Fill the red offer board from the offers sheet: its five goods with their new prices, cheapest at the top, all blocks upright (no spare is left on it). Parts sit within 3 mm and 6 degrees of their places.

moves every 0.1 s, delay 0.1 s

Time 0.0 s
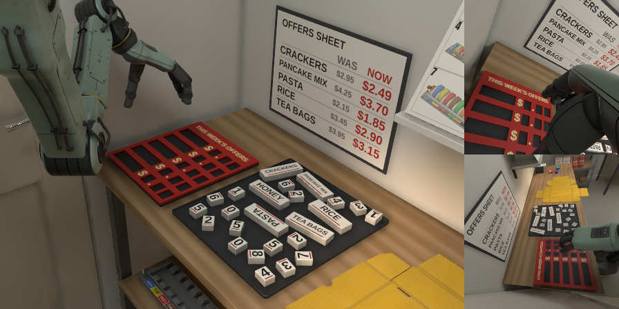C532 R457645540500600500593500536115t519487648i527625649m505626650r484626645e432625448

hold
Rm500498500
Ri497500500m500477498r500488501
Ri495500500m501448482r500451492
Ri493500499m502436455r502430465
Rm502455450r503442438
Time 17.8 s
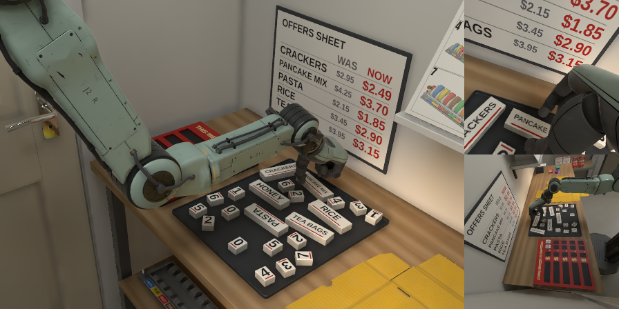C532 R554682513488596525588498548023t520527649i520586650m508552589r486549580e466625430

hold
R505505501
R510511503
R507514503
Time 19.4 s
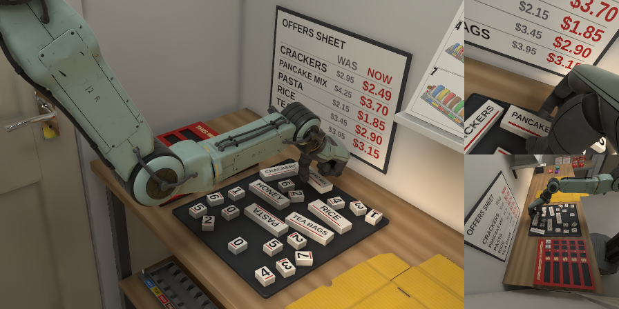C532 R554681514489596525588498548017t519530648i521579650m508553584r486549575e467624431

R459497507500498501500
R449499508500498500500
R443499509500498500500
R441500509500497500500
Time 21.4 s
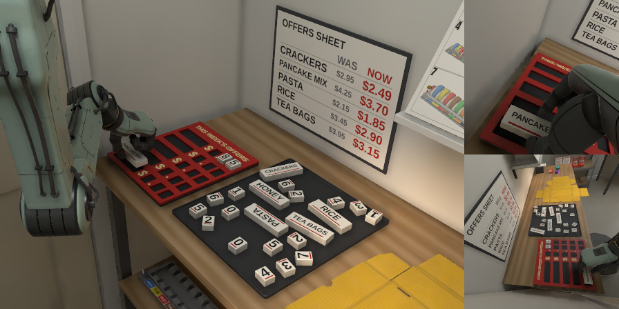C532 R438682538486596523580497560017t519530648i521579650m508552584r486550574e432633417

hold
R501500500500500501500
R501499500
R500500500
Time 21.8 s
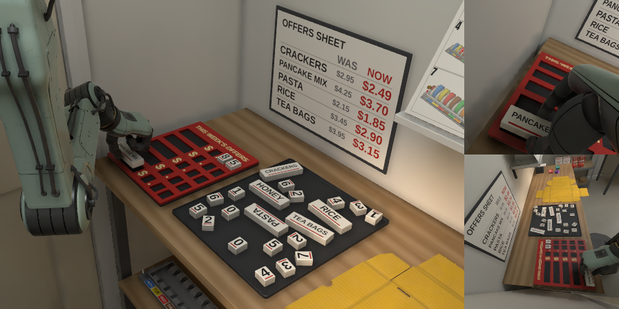C532 R437682538485596523579498561017t519530648i521579650m508552584r486550574e432633417

R501504500499501500500
R501507501
R501507501
R501506501t501504500m500500499
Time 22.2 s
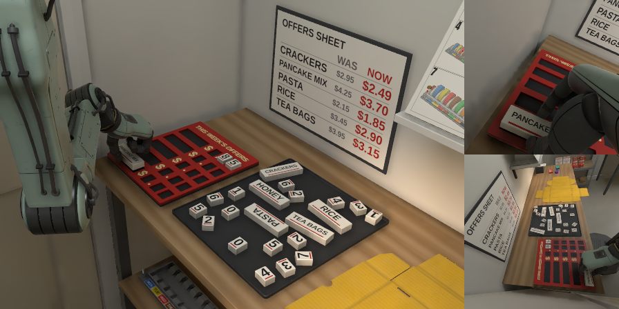C532 R437684538485596522580498560017t519530648i521579650m508552584r486550574e432633418

R500504500
R500502499
hold
hold
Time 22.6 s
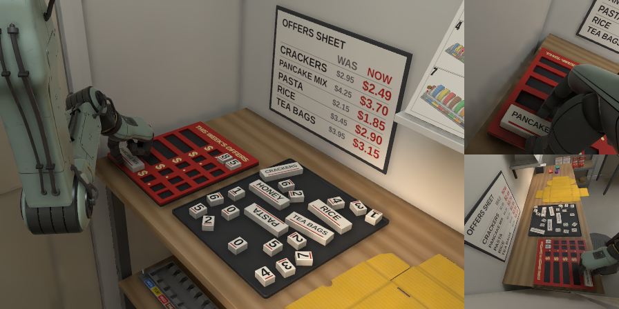C532 R437686538485596522580498560017t520530649i521579650m508552583r486550574e432633418

hold
R500501500t500502500i500498500
Rt500501500i500501500
Rt500499500
hold
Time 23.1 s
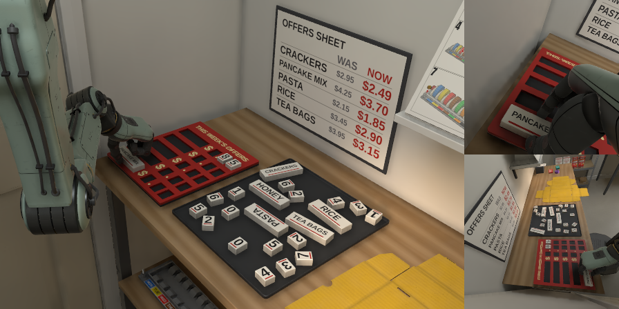C532 R437686538485596522580499560017t520530649i521581651m508552583r486550574e432633418

Rt500498500i500501500
Rt500497500
Rt500494500i499504500
Rt500493500
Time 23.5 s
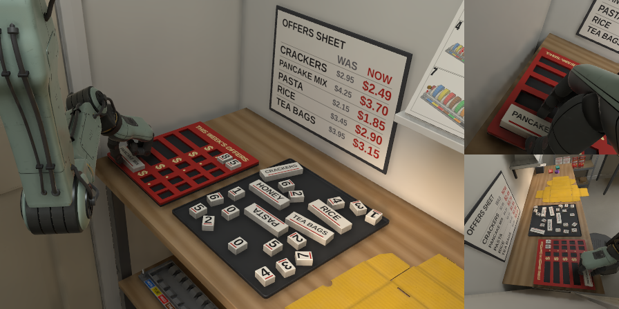C532 R437686538485596522580499560019t520529649i521582651m508552583r486550574e432633418

Rt500493500
Rt500499500i500502499m500500501r500500501
R500496500t500502500
R499489500t500503500i500502500m500500502
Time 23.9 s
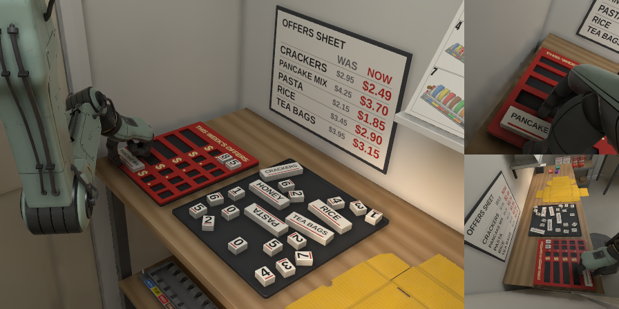C532 R437686538485596522580498560027t520523649i520585650m508552583r486550574e432633418

R502486498t499503500i499501500m500500503r500499503
R507490495499497500500i499500500r500499504
R517495489499493499500m500500503
R528497482499490499500i500499500m500500503r500500502
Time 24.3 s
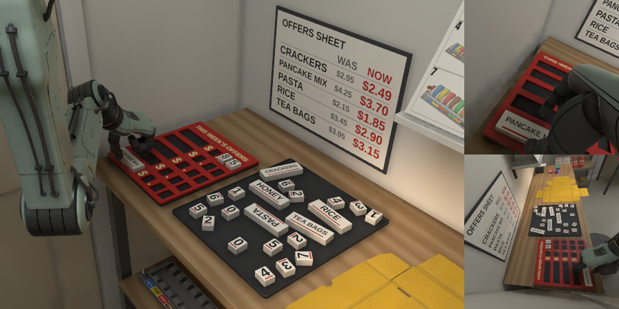C532 R439681537484596521578499563024t519526649i519587650m508552586r487549578e433633417

R535498476499487499500
R537499473499485498500m500501502
R536500471499485498500
R535500470499486498500
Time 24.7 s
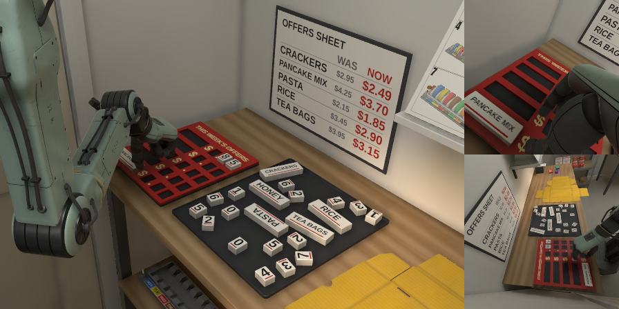C532 R454680525482597516563499578024t519526649i520587650m508552589r486549579e433633406

R534500469499486498500
R533500468499486497500
R531500466499486497500i500499500
R530501465499486498500
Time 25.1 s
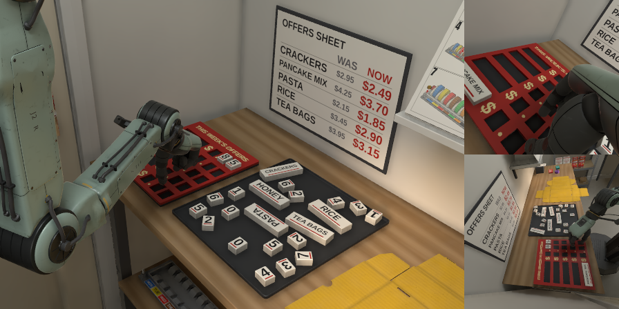C532 R468680510482598511544498590024t519526649i520586650m508553589r486549579e430633399

R529501464499487498500
R528501463498487497500
R528500463498487497500
R528501461498486498500
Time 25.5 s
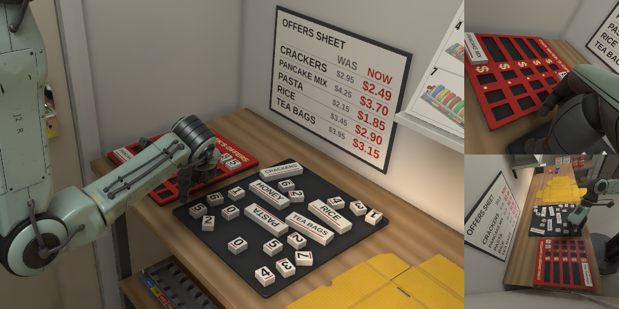C532 R481680493484598507525497597024t519526649i520586650m508553589r486549579e425633398

R526502460498486498500
R521503467499489498500
R514504477498493499500
R507503488498496499500
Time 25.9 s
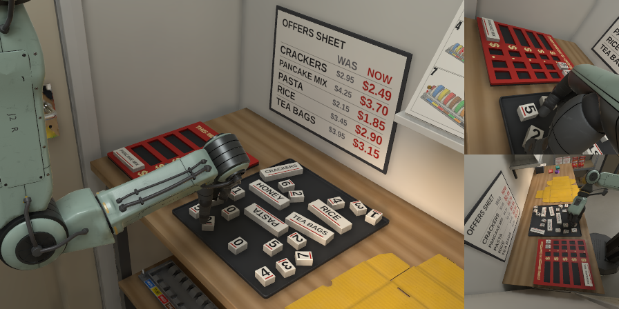C532 R491681475486599504506496600024t519526649i520586650m508553589r486549579e426633403

R502502496
hold
hold
R500506505499500500500
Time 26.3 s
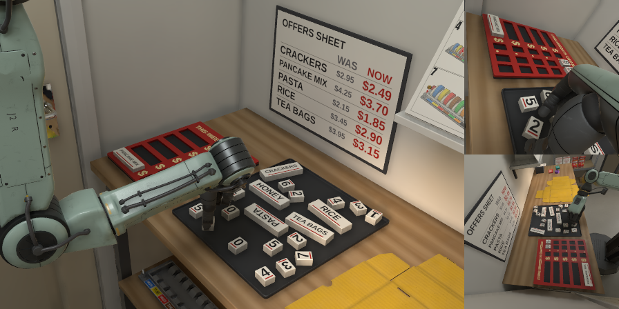C532 R491682474486599503505497600024t519526649i520586650m508553589r486549579e426633403

R501513510
R500515507
R500514502t500501500i500498500
R499509500t500505500i500495500
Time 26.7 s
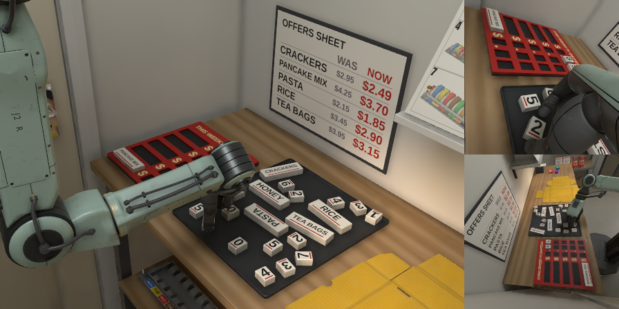C532 R491688477486599502505498600023t519527649i520586650m508553589r486549579e428633403

R500503500
R500500499t500504500i500495500
R500499499t500504500i501495500
R500496500t500501500i500498500
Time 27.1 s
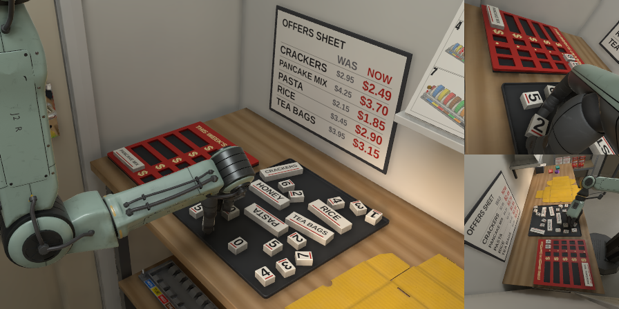C532 R492688477486599503505498600017t519531649i520582650m508553589r486549579e428633403

R500492500m500500499r500500499
R500486500i500499499m500500498r500500498
R499483501t500504499i500496499m500500497
R498487506500502500500r500500498
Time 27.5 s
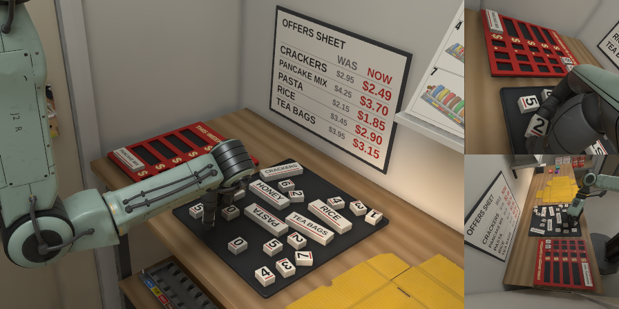C532 R491684477486599503505498600017t519530649i520581650m508553588r486549578e428633403

R496492512500505500500i500497500
R491495523500510500500
R487496533500515500500
R485498539500517500500
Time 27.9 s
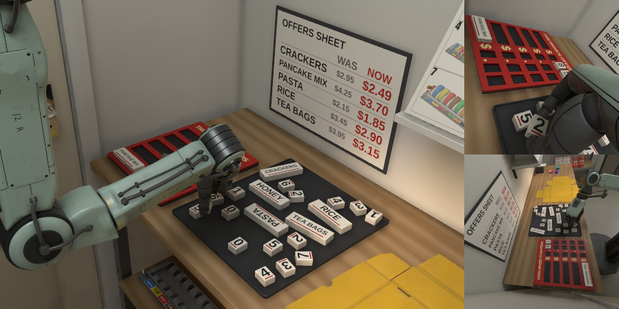C532 R488680487487599504520499598016t519531649i520581650m508553586r487549576e427633402

R484499541501518500500
R484500541501519500500
R485500541501518500500
R485499541501517500500
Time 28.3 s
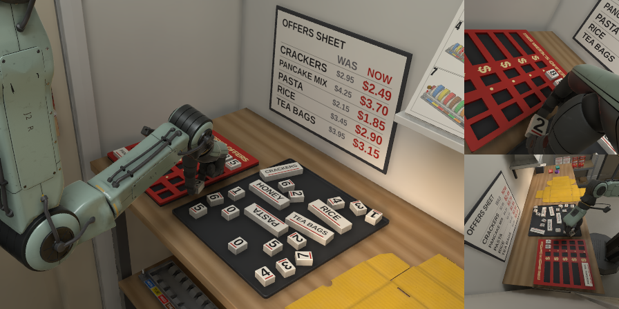C532 R483680503488599506543500590016t519531649i520581651m508553586r487549576e429633401

R484499540501518499500
R484500540501518499500
R484500540501517500500
R485501539501516500500
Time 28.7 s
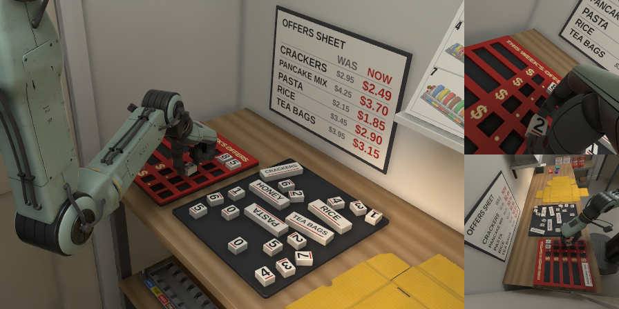C532 R476680524491599510568499573016t519531649i520581651m508553586r487549576e435633412

R488503532501514499500
R491505522501510500500
R495504512501505500500
hold
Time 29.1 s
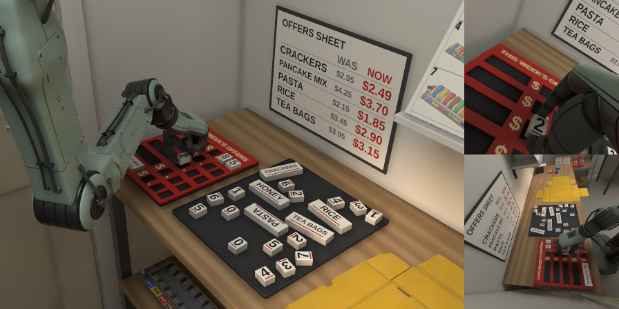C532 R472682534493599512579498562016t519531649i520581651m508553586r487549576e437632421

hold
hold
hold
R500505499501501500500
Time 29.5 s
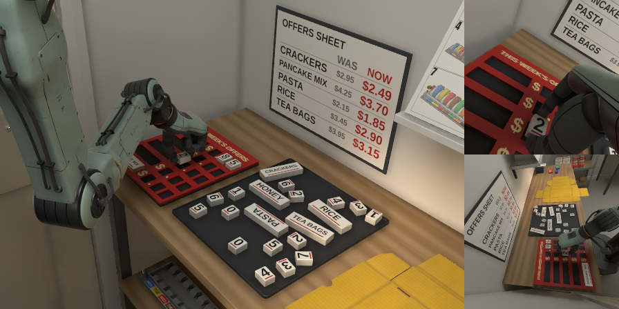C532 R473682535493599512579498561016t519531649i520581651m508553586r487549576e437632422

R499509499502501500500
R499509499
R500506500
R501503500
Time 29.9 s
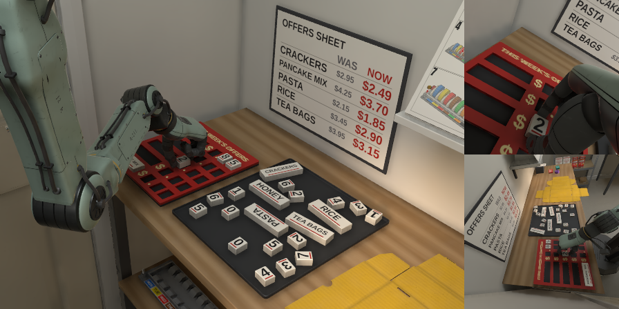C532 R472686534493599514579497561016t519531649i520581651m508553586r487549576e436632420

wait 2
Rt501502500
Rt500501500i500499500
Rt500499500i500501500
hold
Rt500499500i500501500
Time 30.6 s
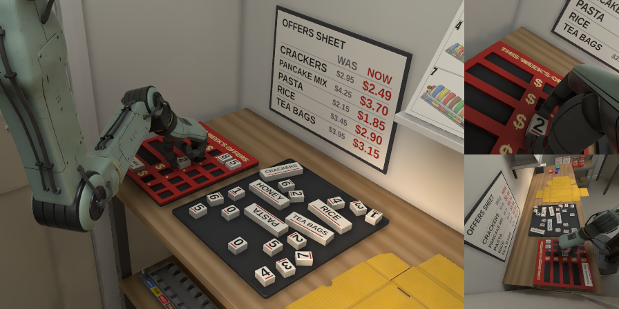C532 R473686534493599514579497561017t519531649i520582651m508553586r487549576e436632420

Rt500498500i500501500
Rt500496500i499503500
Rt500494500i499504500
Rt500494500
Rt500495500
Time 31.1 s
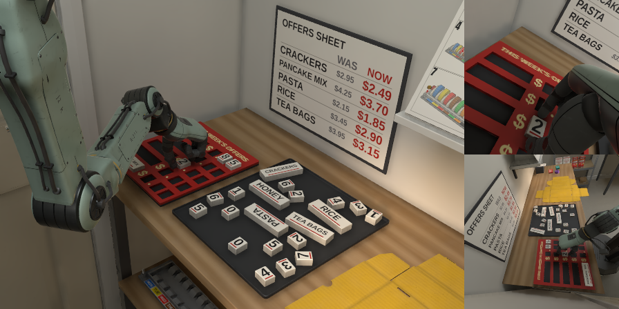C532 R473686534493599514579497561022t519528648i520585651m508553586r487549576e436632420

R500499500
R500493500
R501487500t500502500i501495499m500500503r500500503
R506488498500498499500t500506500i501494499
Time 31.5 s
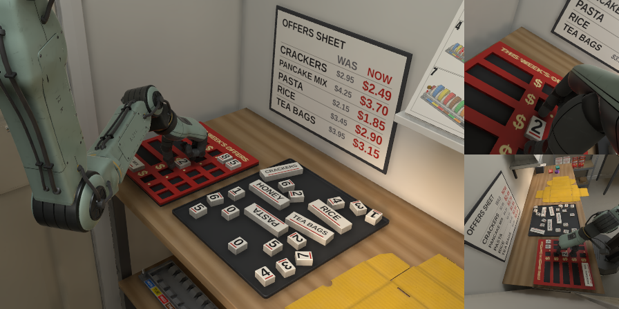C532 R473684534493599514579497561027t519523648i519587651m508553586r487549576e436632420

R513493495499495499500m500500503
R525496490499490499500t500504500i500498500
R536498486499486499500t500499500i499500500
R541499483498484499500t500501500i500498500m500500499r500500499
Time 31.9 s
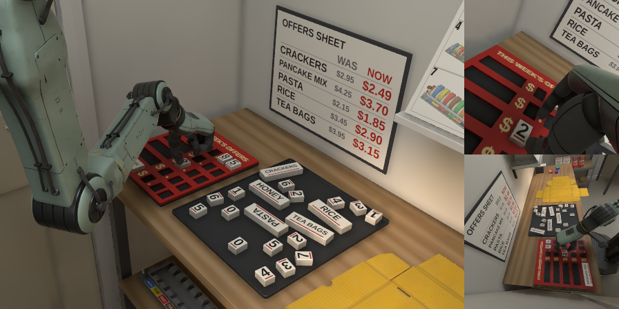C532 R481681531493599512572496570019t519529648i520581650m508553589r486549579e438633418

R541499482498484498500i500499500m499500500r500500501
R541500483499484498500t500501500
R542500483499483498500t500502500i500498500m500500499r500500499
R543500482498483497500i500501500m500500501r500499500
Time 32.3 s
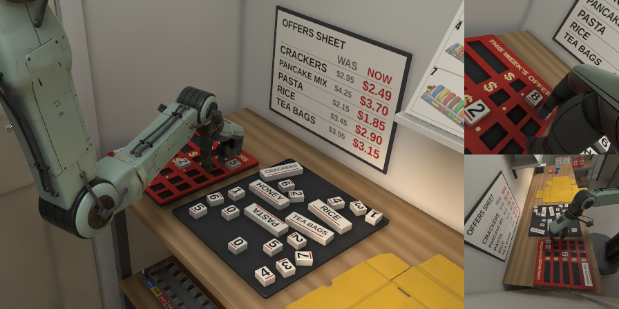C532 R496681523493599508555497584018t520529648i520580650m507552589r486549580e441632419

R545500481498482497500i500499500m501500500r500500499
R548500480498481497500t500501500i500501500m500500501r500500501
R550500479499480497500
R552500479499480497500
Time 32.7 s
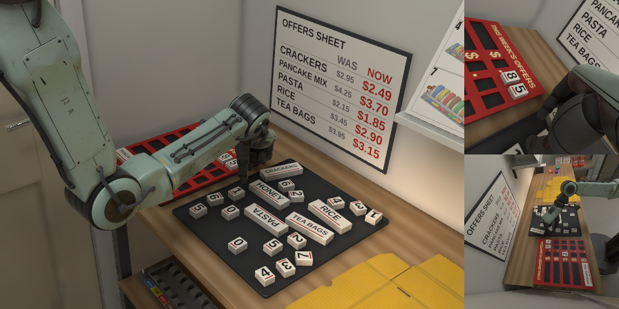C532 R516681514495600504529497596016t520531649i521580650m508552589r486549579e452630423

R549500480499481497500
R543501482499483497500
R532502486499487497500
R521502490499491498500
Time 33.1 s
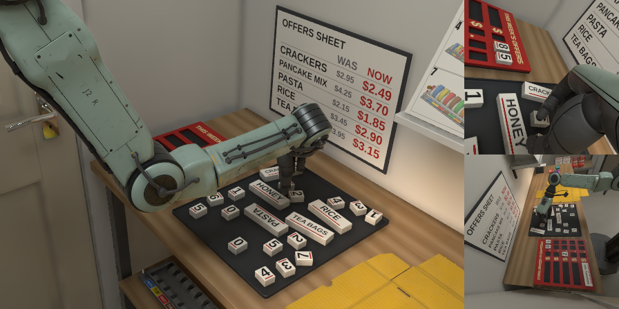C532 R538681504498600503500497600016t520531649i521581650m508552590r486549580e470624428

R511502495500495499500
R504501498
hold
hold
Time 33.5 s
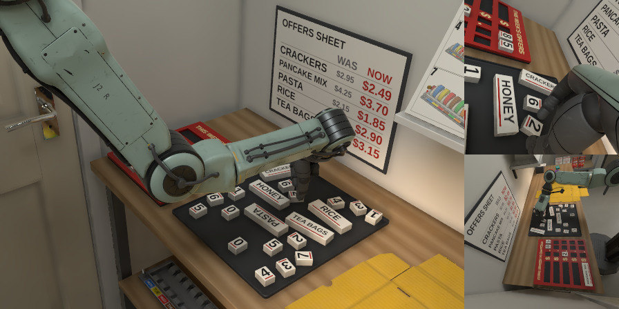C532 R544682501499600503491497600016t520531649i521581650m508552590r486549580e476621429

R501505506
R502511511
R501514508
R500514502t500501500i500498500
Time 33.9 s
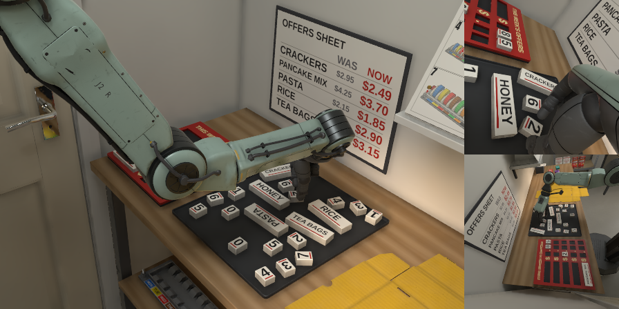C532 R544684503499600502491498600016t520531649i521581650m508552590r486549580e478620431

R500509500t500505500i500495500
hold
Ri500495500
R500499500t500501500i500498500
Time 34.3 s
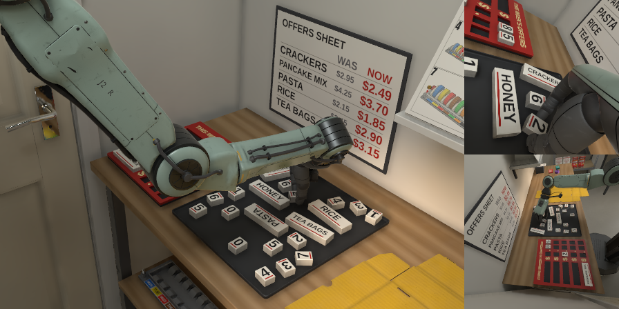C532 R544688504499600502491498600011t520534649i521578650m508552590r486549580e478620431

R500496500i500498499m500500498r500500498
R500492500m500500497
R500486499t500504499i500497499r500500497
R499483500m500500498
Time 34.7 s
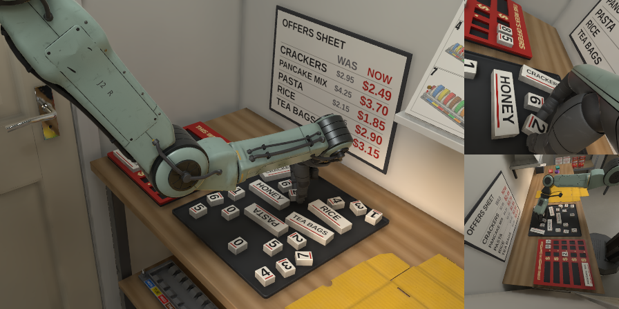C532 R544686504500600502491498600011t520534649i521576650m508553588r486549578e478620431

R494487504500498500500
R486492508499496500500
R474496515499493500500
R462498523500490500500
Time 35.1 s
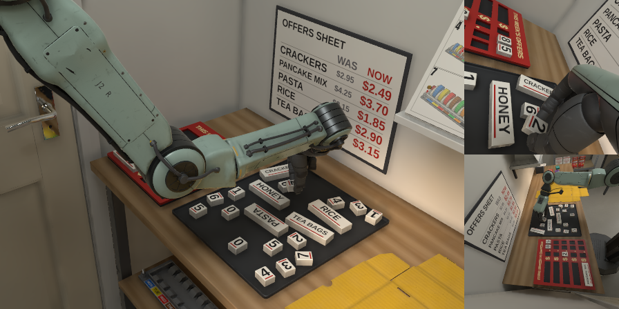C532 R541681505500600502488498599011t520535649i521577650m508553586r486549577e476621431

R452499528500488500500
R447499531500486501500
R445500532500486501500
R445500533500486500500
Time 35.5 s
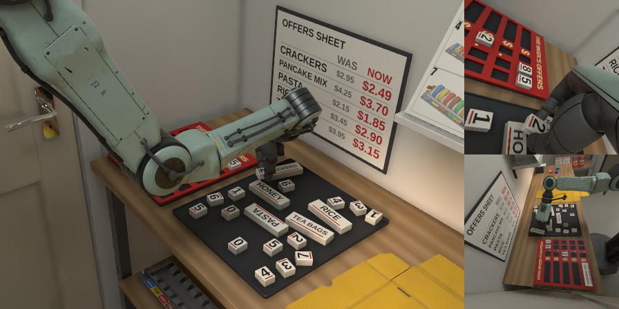C532 R522680518500600501470498595011t520535649i521577650m508553586r486549577e469622436

R444500533501485501500
R446500532501485501500
R451501528500487501500
R458502525500489501500
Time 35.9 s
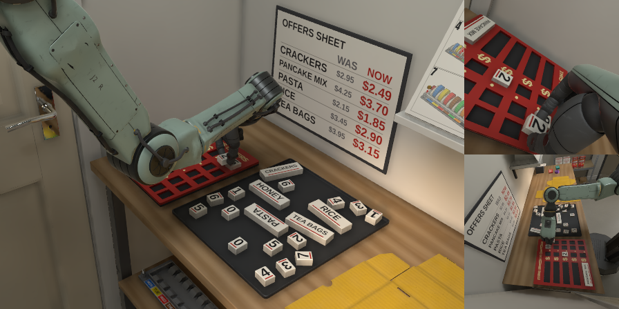C532 R498680534500600501450499586011t520535649i521577650m508553586r486549577e463622443

R470504518501492501500
R481505511501495501500
R491502505
R498500502
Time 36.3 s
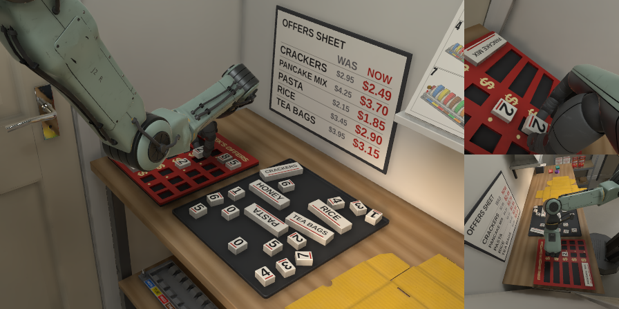C532 R484682543499600501439499579011t520535649i521577650m508553586r486549577e461620449

hold
hold
R501505500
R501509500499501500500
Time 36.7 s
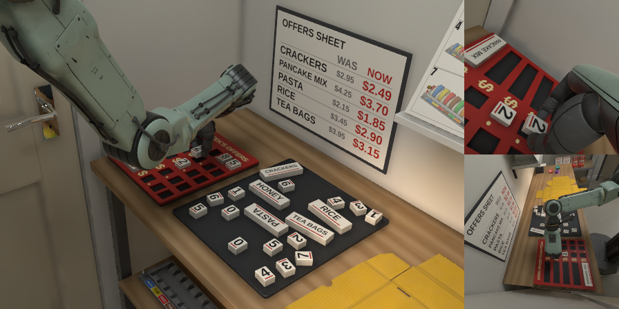C532 R483682544498600501439498579011t520535649i521577650m508553586r486549577e461620449

R500509500
R500507500
hold
hold
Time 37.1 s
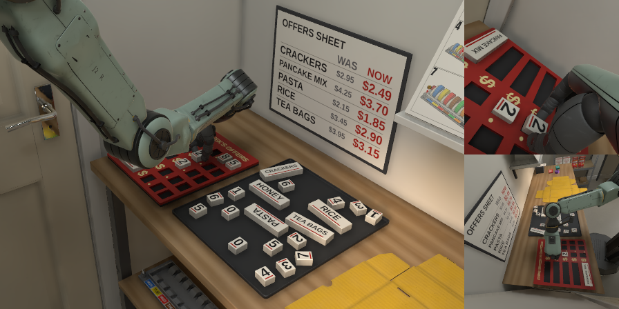C532 R483686544498600500439499579010t520535649i521577650m508553586r486549577e461619450

hold
Rt500501500i500498500
Rt500499500i500499500
Ri500501500
